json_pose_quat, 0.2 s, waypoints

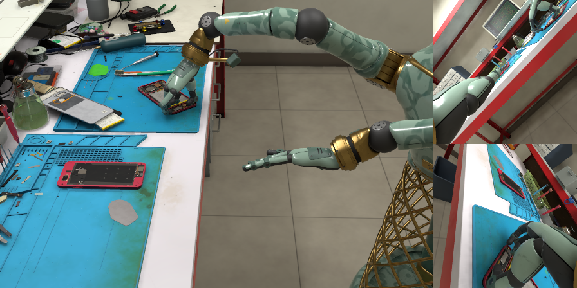R 444 -460 764, -1 -10 -99, 100 -1 -1, 27, tips 13 12 90, 13 67 92, 5 37 62. L 467 -126 749, 32 -29 -90, -67 60 -44, 23, tips 47 -87 62, 22 -117 85, 3 -129 86. Camera 1129 409 1401, -56 -62 -55, -73 68 -1
{"right": {"position": [0.444, -0.460, 0.764], "rotation": [0.034, 0.711, 0.702, -0.040], "gripper": 0.027, "thumb": [0.013, 0.012, 0.090], "index": [0.013, 0.067, 0.092], "middle": [0.005, 0.037, 0.062]}, "left": {"position": [0.467, -0.126, 0.749], "rotation": [0.092, -0.396, 0.891, -0.204], "gripper": 0.023, "thumb": [0.047, -0.087, 0.062], "index": [0.022, -0.117, 0.085], "middle": [0.003, -0.129, 0.086]}}

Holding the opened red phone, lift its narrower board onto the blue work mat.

{"right": {"position": [0.447, -0.461, 0.768], "rotation": [0.030, 0.712, 0.701, -0.033], "gripper": 0.020, "thumb": [0.014, 0.017, 0.090], "index": [0.014, 0.063, 0.091], "middle": [0.005, 0.037, 0.059]}, "left": {"position": [0.468, -0.126, 0.748], "gripper": 0.024, "thumb": [0.047, -0.088, 0.063], "index": [0.022, -0.119, 0.083]}}
